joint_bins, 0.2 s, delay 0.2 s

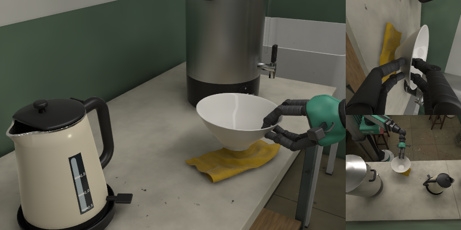R joints 40 23 23 -57 -60 72, 437 -550 106, -7 -88 -48, -4 -47 88, 0, tips 19 -2 145, 18 12 146, -18 11 146, -18 -4 145. Torso joints 693. Camera 1111 -345 479, -74 -51 -44, -55 83 -3

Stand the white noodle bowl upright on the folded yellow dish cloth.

129 129 129 134 127 125 0 128 128 128 128 128 128 128 128 128 128 128 128 128
